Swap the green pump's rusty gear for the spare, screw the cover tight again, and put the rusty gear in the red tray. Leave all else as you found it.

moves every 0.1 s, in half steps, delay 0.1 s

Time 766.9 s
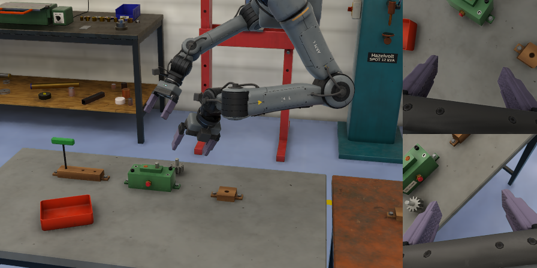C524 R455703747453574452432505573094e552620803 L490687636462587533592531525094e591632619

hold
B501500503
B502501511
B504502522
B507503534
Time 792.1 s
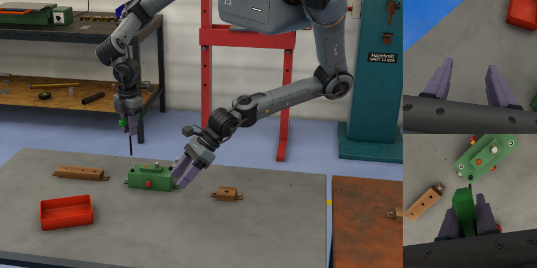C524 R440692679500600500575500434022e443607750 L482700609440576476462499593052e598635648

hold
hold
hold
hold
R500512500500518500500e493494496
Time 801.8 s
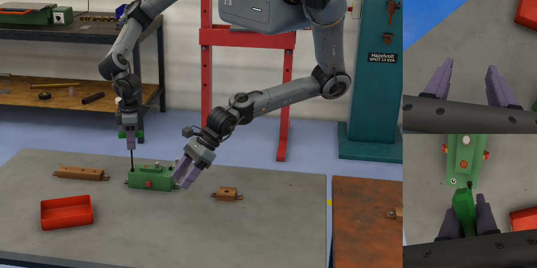C524 R440705679500600500514500401022e444609748 L483700608443578474458500591052e596635649

R500506500
hold
hold
hold
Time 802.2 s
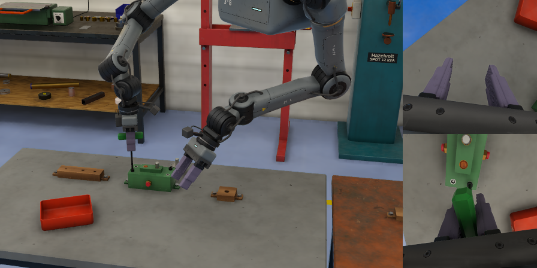C524 R440706679500600500514500401022e444610748 L483700608443578474458500591052e596635649

R500498500500478500500
R500500500500450500500
R500500500500424500500
R500498500500406500500
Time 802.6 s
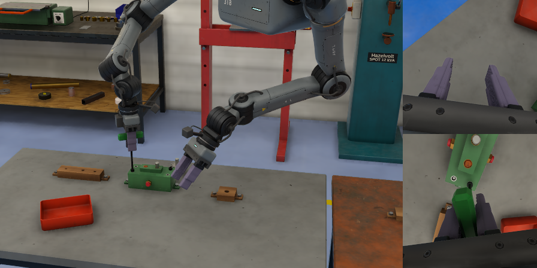C524 R440706679500600500540500408022e443609748 L483700608443578474458500591052e596635649

R500498500500398500500
R500498500501396498500
R500498500501394498500e484482493
R500500500500394500500
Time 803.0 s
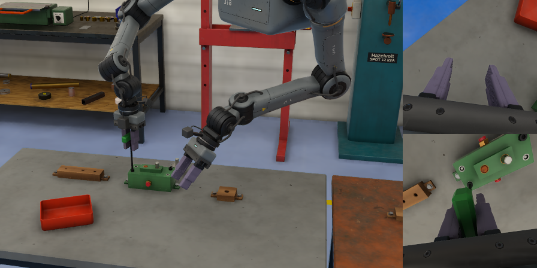C524 R440706679500600500593500463022e441606747 L483700608443578474458500591052e596635649

R500500500500396500500
R500498500500396500500
R500498500500394500500
R500498500500394500500
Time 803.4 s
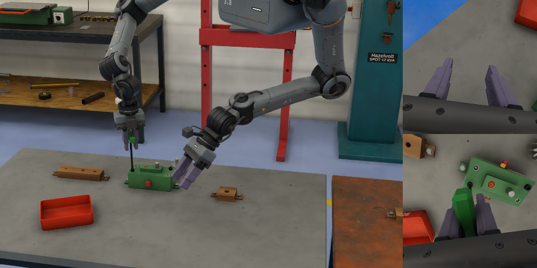C524 R440706679500600500591500542022e438603746 L483700608443578474458500591052e596635649

R500500500500394500500e485482491
R500500500500396500500
R500498500500396500500
R500498500500394500500
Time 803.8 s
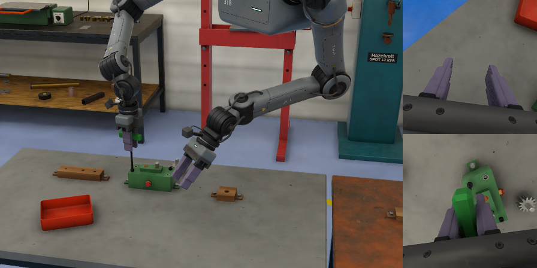C524 R440706679500600500532500595022e435600744 L483700608443578474458500591052e596635649

R500498500500394500500
R500498500500394500500
R500498500500396500500e487482487
R500498500500396500500
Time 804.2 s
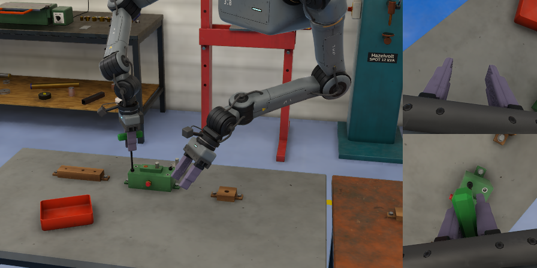C524 R440706679500600500453500589022e433597742 L483700608443578474458500591052e597635649

R500498500500394500500
R501498498500394500500
R501498498500396500500
R500498500500396500500
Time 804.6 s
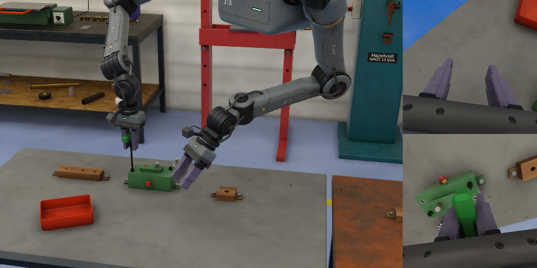C524 R440706679500600500404500527022e430593740 L483700608443578474458500591052e596635649

R500498500500394500500e488480486
R500498500500398500500
R500498500500418500500
R500498500500442500500
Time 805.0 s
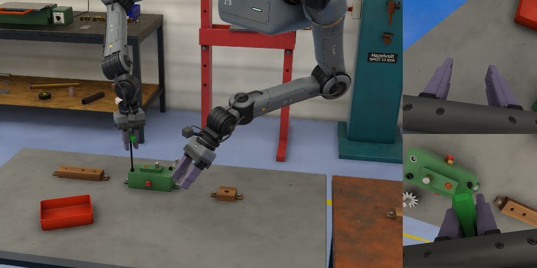C524 R440706679500600500412500452022e428590737 L483700608443578474458500591052e596635649

R500494500500468500500
R500488500500494500500
R500490500500522500500
R498494499500546500500
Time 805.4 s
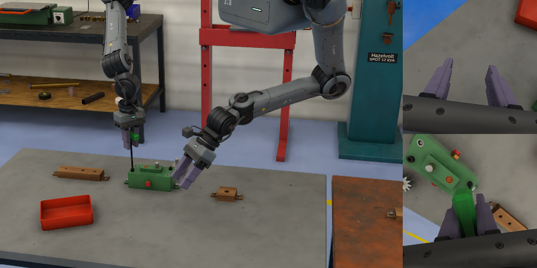C524 R440704679500600500421500438022e427588736 L483700608443578474458500591052e596635649

R500498500500574500500
R500500500500596500500
R499500502500604500500
R497498501500606500500e507510509
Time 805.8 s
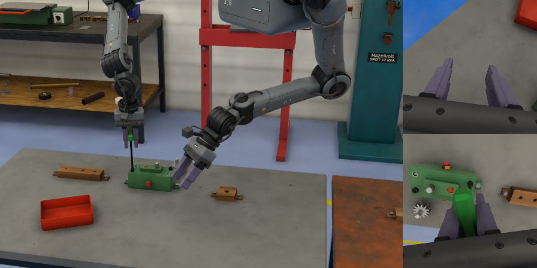C524 R440704679500600500400500495022e429591738 L483700608443578474458500591052e596635649

R500500500500606500500
R500500500500606500500
R502500501500606500500
R500498500500604500500
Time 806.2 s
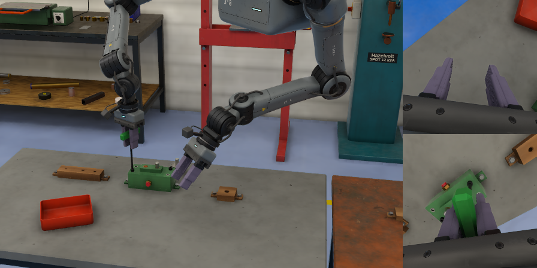C524 R440704679500600500428500569022e431594741 L483700608443578474458500591052e596635649

R498498499500604500500
R500500500500606500500
R500500500500606500500e508510507
R500500500500606500500
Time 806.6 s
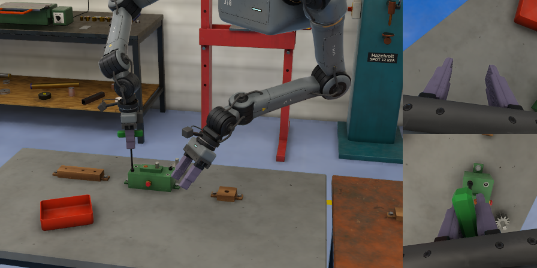C524 R440704679500600500500500600022e433597743 L483700608443578474458500591052e596635649

R499498502500606500500
R501500503500606500500
R500500500500606500500
R499500497500606500500e508510502
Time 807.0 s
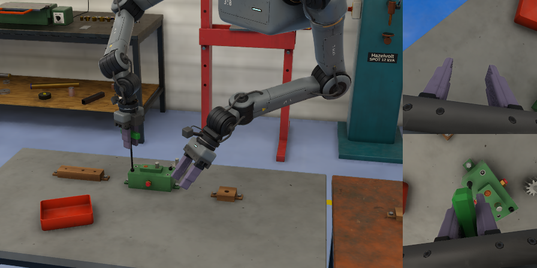C524 R440704679500600500573500568022e436600745 L483700608443578474458500591052e596635649

R500500500500606500500
R500498500500606500500
R502500501500606500500
R500500500500606500500
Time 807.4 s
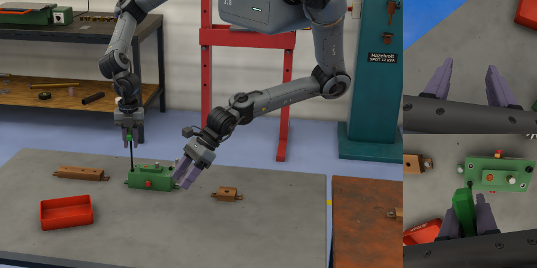C524 R440704679500600500600500493022e438603746 L483700608443578474458500591052e596635649

R500500500500606500500e507510504
R501498498500604500500
R501498498500604500500
R500500500500602500500
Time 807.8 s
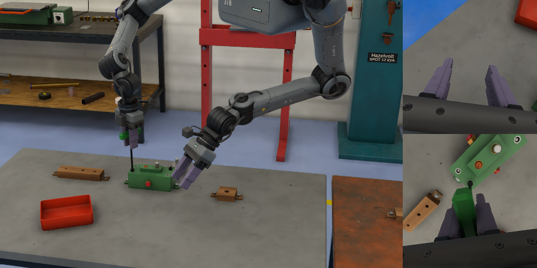C524 R440704679500600500564500423022e440605747 L483700608443578474458500591052e597635649

R500500500500584500500
R500500500500560500500
R498502499500532500500
R498506499
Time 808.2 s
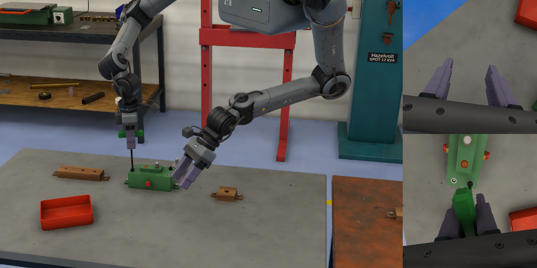C524 R440704679500600500513500401022e443608748 L483700608443578474458500591052e597635649

R500508500
R502506501
R500504500
hold
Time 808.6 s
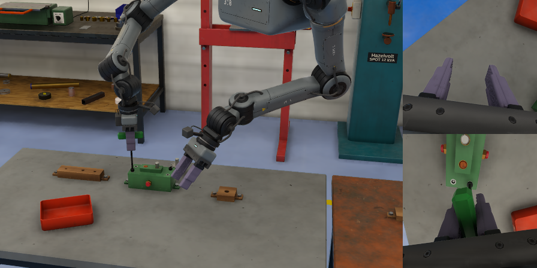C524 R440706679500600500511500401022e443609748 L483700608443578474458500591052e596635649

hold
R500498500
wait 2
R500500500500478500500
R500500500500452500500
R500498500500426500500e487484499
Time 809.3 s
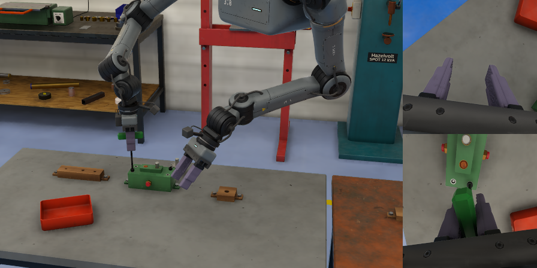C524 R440706679500600500518500402022e443609748 L483700608443578474458500591052e596635649

R500498500500404500500
R500498500500396500500
R500498500500394500500
R500498500500394500500
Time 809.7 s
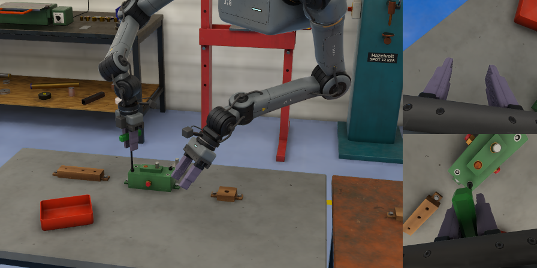C524 R440706679500600500576500435022e440606747 L483700608443578474458500591052e597635649

R500498500500394500500e485482491
R500498500500394500500
R498498499500394500500
R500498500500394500500
